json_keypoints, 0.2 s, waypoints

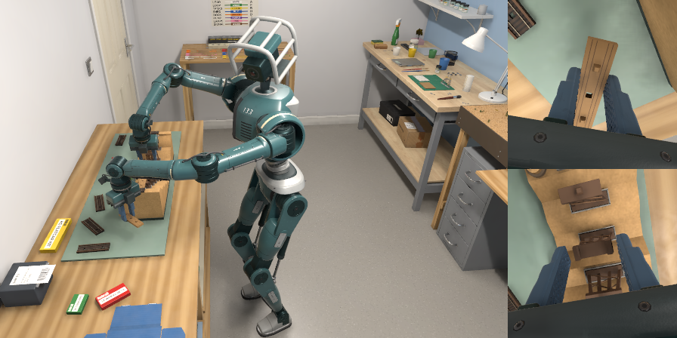R 504 -144 151, -8 -30 -95, -96 27 0, 48. L 625 163 105, 0 0 -100, -86 -51 0, 25. Base. Camera 598 1407 1047, -29 -79 -54, -94 35 0
{"right": {"points": [513.6, -108.0, 264.7, 536.6, -152.9, 150.6, 470.9, -134.4, 150.5]}, "left": {"points": [625.3, 163.1, 224.7, 605.8, 151.2, 104.7, 644.7, 174.3, 104.7]}, "base": [0.0, 0.0, 0.000]}

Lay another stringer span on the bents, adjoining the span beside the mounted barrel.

{"right": {"points": [514.5, -110.0, 283.0, 529.4, -152.2, 168.9, 480.9, -139.2, 168.8]}, "left": {"points": [622.5, 158.7, 271.0, 605.4, 148.6, 151.1, 639.6, 168.1, 151.0]}, "base": [0.0, -0.1, 0.000]}
